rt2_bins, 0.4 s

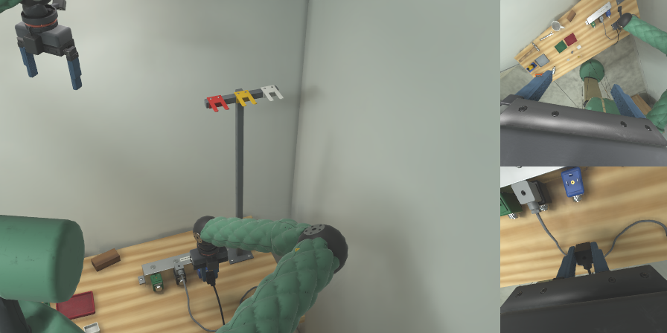R 780 73 861, 0 0 -100, 71 -71 0, 27. L 561 313 1650, 0 0 -100, 0 -100 0, 110. Camera -249 -514 2298, 70 31 -64, 41 -91 1

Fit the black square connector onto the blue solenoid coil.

0 156 153 118 126 129 126 255 128 128 128 128 128 128 0
